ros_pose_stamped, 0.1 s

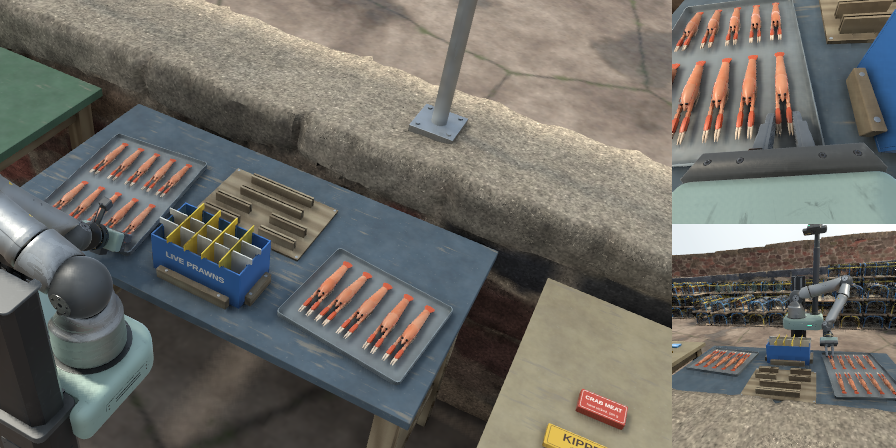R 432 254 21, 76 7 -64, 10 -100 0, 25. Base. Camera -639 -761 1401, 69 27 -67, 45 -88 11
pose: {position: {x: 0.4320, y: 0.2543, z: 0.0207}, orientation: {x: -0.905, y: -0.044, z: -0.423, w: 0.020}}
gripper: {position: 0.0248}
base: {forward: 0.0000, left: 0.0000, turn_left: 0.000}

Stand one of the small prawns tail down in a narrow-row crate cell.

pose: {position: {x: 0.4326, y: 0.2530, z: 0.0337}, orientation: {x: -0.905, y: -0.044, z: -0.423, w: 0.020}}
gripper: {position: 0.0205}
base: {forward: 0.0000, left: 0.0001, turn_left: 0.000}
